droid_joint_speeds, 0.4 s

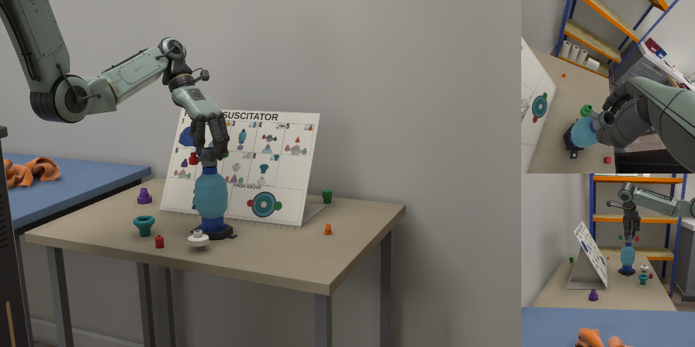R joints 10 11 96 -39 -113 92, 486 -199 974, 0 0 -100, -44 -90 0, 42, tips 20 25 148, 31 86 150, 9 87 150, -13 50 71. Torso joints 821. Base. Camera -890 -992 1328, 87 42 -25, 42 -91 -4

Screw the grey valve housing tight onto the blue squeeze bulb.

[-0.01, -0.11, 0.32, -0.03, 0.12, -0.51, 0.64, 0.000, 0.000, 0.000, 0.000, 0.000, 0.000, 0.000, 0.000, 0.000, 0.000, -0.003, 0.014, 0.000, 0.000, 0.000, 0.000]
